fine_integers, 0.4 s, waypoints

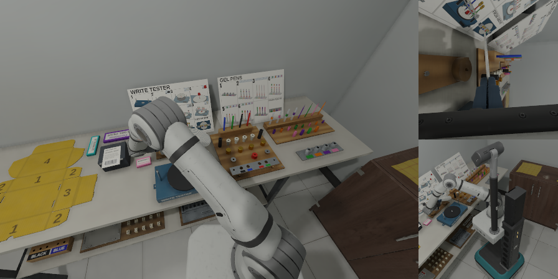R 550 271 950, 50 -80 -33, 16 -28 94, 1. Base. Camera 4 150 1544, 68 0 -74, 0 -100 0
55043,27143,94953,18532,5186,3833,71,0,0,0

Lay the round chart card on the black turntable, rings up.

49807,27386,104186,16971,6819,5766,0,-20,0,0
